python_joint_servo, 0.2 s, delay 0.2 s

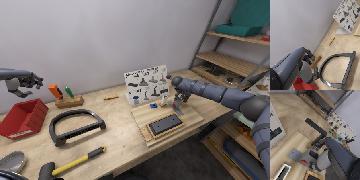R joints 87 31 -102 74 55 -87 111, 658 -268 135, 0 0 -100, 48 -88 0, 48, tips 15 15 124, 24 79 125, 6 78 125, -10 40 66, -22 39 60. L joints -19 73 64 117 84 -100 12, 368 487 378, 0 0 -100, -100 0 0, 11, tips 17 -29 106, 18 -65 108, 6 -43 74, -10 -40 66, -22 -39 60. Torso joints 808. Base. Head 7 41. Camera 133 11 647, 75 10 -66, 13 -99 0
right.servo_j([1.512, 0.536, -1.787, 1.295, 0.967, -1.519, 1.931])
right.gripper.move(0.048)
right.move_thumb(0.015, 0.015, 0.124)
right.move_index(0.024, 0.079, 0.125)
right.move_middle(0.006, 0.078, 0.125)
right.move_ring(-0.010, 0.040, 0.066)
right.move_little(-0.022, 0.039, 0.060)
left.servo_j([-0.340, 1.272, 1.115, 2.047, 1.475, -1.741, 0.207])
left.gripper.move(0.011)
left.move_thumb(0.017, -0.029, 0.106)
left.move_index(0.018, -0.065, 0.108)
left.move_middle(0.006, -0.043, 0.074)
left.move_ring(-0.010, -0.040, 0.066)
left.move_little(-0.022, -0.039, 0.060)
torso.move(0.808)
base.move(0.000, 0.000, 0.000)
head.move(0.129, 0.719)

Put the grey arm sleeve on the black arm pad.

right.servo_j([1.483, 0.532, -1.789, 1.283, 0.948, -1.496, 1.944])
right.move_thumb(0.015, 0.016, 0.124)
right.move_index(0.023, 0.078, 0.125)
right.move_ring(-0.010, 0.040, 0.067)
right.move_little(-0.021, 0.039, 0.060)
left.servo_j([-0.340, 1.273, 1.115, 2.047, 1.475, -1.741, 0.208])
left.move_thumb(0.018, -0.028, 0.106)
left.move_middle(0.006, -0.044, 0.074)
left.move_ring(-0.010, -0.040, 0.067)
left.move_little(-0.021, -0.040, 0.059)
base.move(0.000, 0.000, -0.001)
